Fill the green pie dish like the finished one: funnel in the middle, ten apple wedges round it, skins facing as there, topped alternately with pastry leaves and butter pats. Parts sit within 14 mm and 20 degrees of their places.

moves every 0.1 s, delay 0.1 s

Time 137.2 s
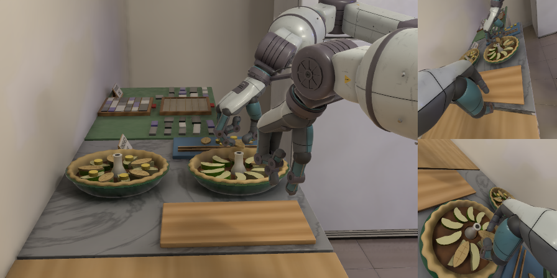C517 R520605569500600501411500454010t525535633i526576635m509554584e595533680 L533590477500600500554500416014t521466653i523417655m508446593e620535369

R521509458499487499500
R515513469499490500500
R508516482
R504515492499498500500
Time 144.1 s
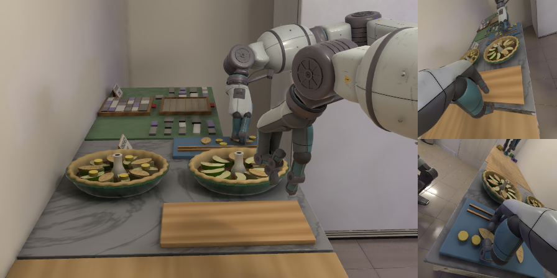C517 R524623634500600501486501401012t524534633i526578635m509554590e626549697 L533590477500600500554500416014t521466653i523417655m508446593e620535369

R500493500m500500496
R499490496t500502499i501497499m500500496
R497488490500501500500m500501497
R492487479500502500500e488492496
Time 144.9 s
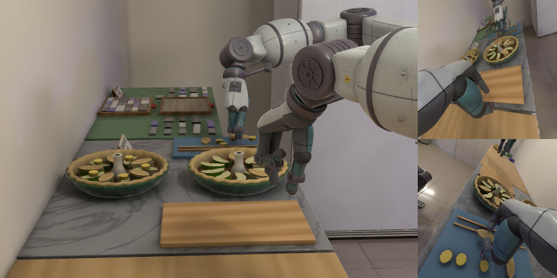C517 R519615619500600501483501402010t525536633i527577635m509555585e616545693 L533590477500600500554500416014t521466653i523417655m508446593e620535369

R480491443499504500500e463486481
R480494442500504501500e461486478
R480496442500504501500e461486476
R480498443500504501500t500502499i500497500
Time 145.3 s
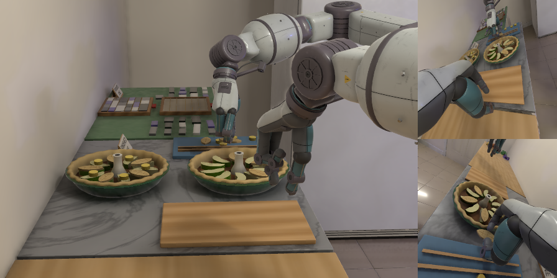C517 R512611600501600501478501402010t525536633i527576635m509555585e604540687 L533590477500600500554500416014t521466653i523417655m508446593e620535369

R480500446499504501500t500503499
R483501453499503501500i500497499m500500499e469493476
R486502462499503501500t500504499i500496498e475493479
R491502474e483495485
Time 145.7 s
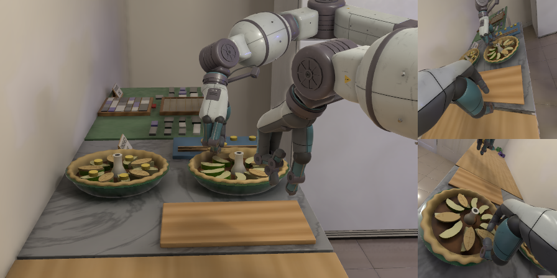C517 R503611576501600501473501404009t524536633i526576636m509555584e586535674 L533590477500600500554500416014t521466653i523417655m508446593e620535369

R495502484m500500499e490498491
R497500493
Rt500503499i500497499
Rm500500501
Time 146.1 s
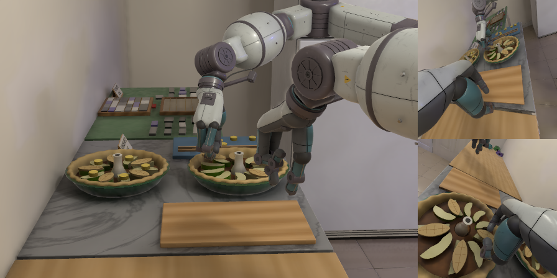C517 R501611570500600501472501404009t524536634i526576635m509555583e583535672 L533590477500600500554500416014t521466653i523417655m508446593e620535369

hold
hold
R498507499500499500500
R497513499
R497515499
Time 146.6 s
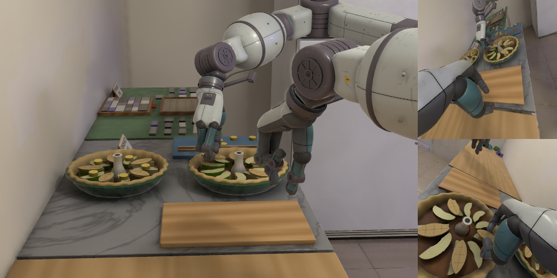C517 R500613570500600500472500404009t524536634i526575636m509555584e582536671 L533590477500600500554500416014t521466653i523417655m508446593e620535369

R499510500499499500500
hold
R501502500500500500500
R500501500
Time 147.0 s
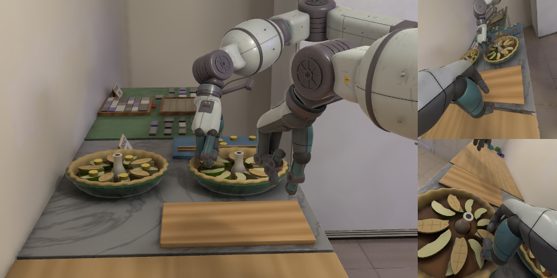C517 R500616570500600499473499404009t524536634i526575635m509555584e582538671 L533590477500600500554500416014t521466653i523417655m508446593e620535369

hold
hold
Rt500501500i500499500
R500500500t499500500i500500501
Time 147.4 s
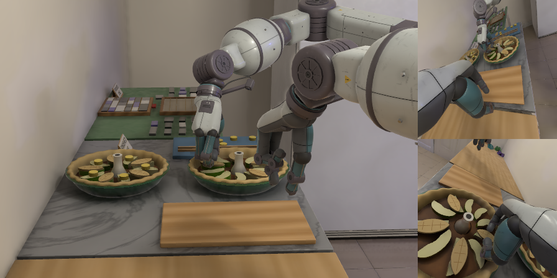C517 R500616570500600500473500404009t524536634i527575635m509555584e582538671 L533590477500600500554500416014t521466653i523417655m508446593e620535369

Rt500499500i500501500
hold
Rt501498500i500502500
Rt500498500
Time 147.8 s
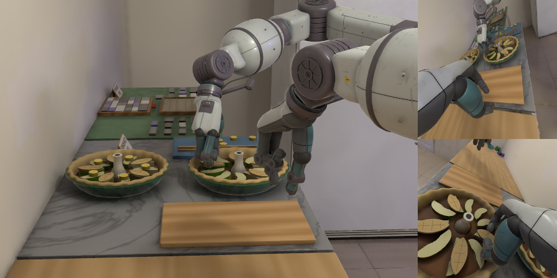C517 R500616570500600500473500404010t524535634i527576635m509555584e582538671 L533590477500600500554500416014t521466653i523417655m508446593e620535369

Rt500494500i499505500
Rt500493500i499510500m500500504
Rt500496500m500500506
R500499500t500499500m500500506
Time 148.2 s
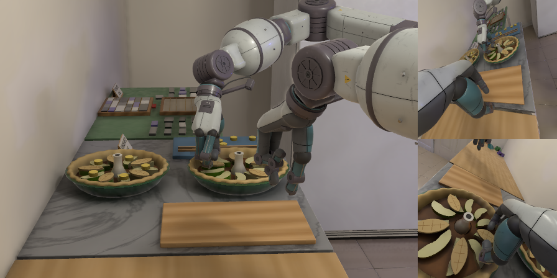C517 R500616570500600500473500404020t524529634i526584636m509554587e582538671 L533590477500600500554500416014t521466653i523417655m508446593e620535369

R500495502t500501500m500500504
R500491504m500500503
R501490513500501500500e509495507
R502491523500502500500e515495512
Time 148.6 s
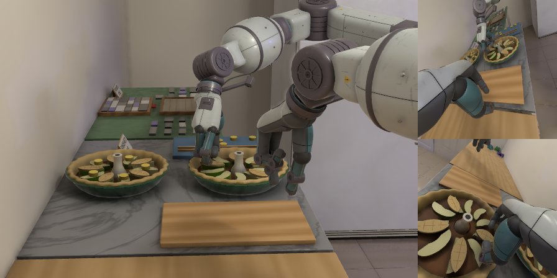C517 R500614572500600500472500404021t524529634i525587636m509554593e584537672 L533590477500600500554500416014t521466653i523417655m508446593e620535369

R503494537500504500500
R504496548500505500500
R505499558500506500500e535509527
R506500564500507499500e539506527
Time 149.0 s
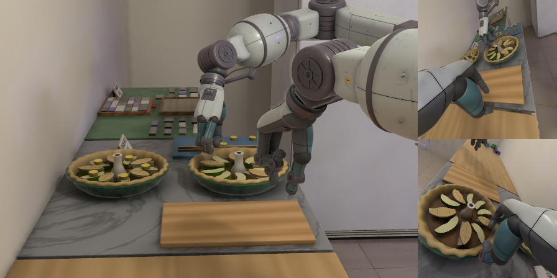C517 R502612589500600500466500406021t524529634i525587636m509554593e595538681 L533590477500600500554500416014t521466653i523417655m508446593e620535369

R506501567500507499500e539508525
R506502566501507500500e538512523
R505503565501507500500e537511520
R505503562501507500500e534509517
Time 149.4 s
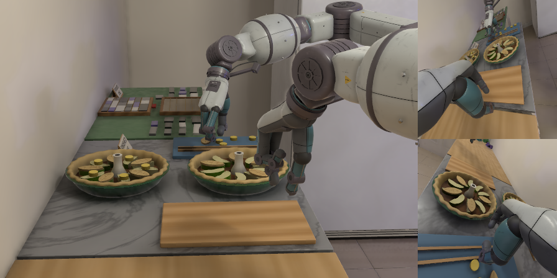C517 R505613616500600500457500410021t524529634i525587636m509554593e611542691 L533590477500600500554501416014t521466653i523417655m508446593e620535369

R505504554500506500500e527507512
R505504544501504499500
R503503530501503499500
R501502518501502500500
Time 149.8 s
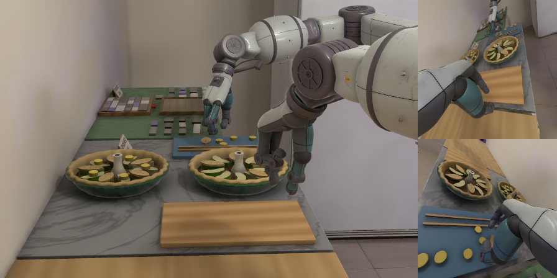C517 R507614635500600500451500413021t524529634i525587636m509554593e620545695 L533590477500600500554500416014t521466653i523417655m508446593e620535369

R500502508
hold
hold
hold
R500505498t500501499i500499499
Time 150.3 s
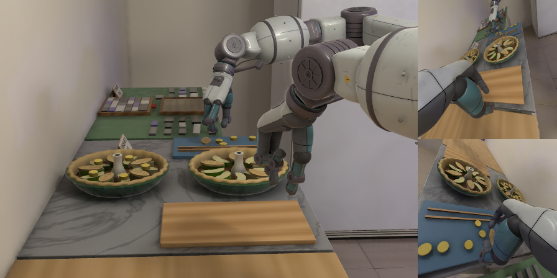C517 R507614637500600500450500413021t524529634i525587636m509554593e621546695 L533590477500600500554500416014t521466653i523417655m508446593e620535369

R501509496t500503499i500497499m500500498
R501513493t500501500i500498500m499500500
R501513492t500501500i500499500m499500500
R501512492t500502500i500498500m500500497
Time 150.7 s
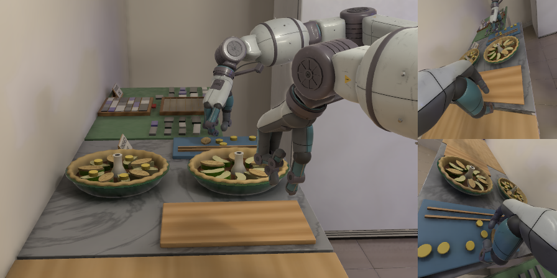C517 R507617635500600500450500413018t524531633i525585635m508554592e621546695 L533590477500600500554500416014t521466653i523417655m508446593e620535369

R501509495t500499500i500499500m501500501
R501505497t500500501i500501500
Ri500501500m500500502
R500500500
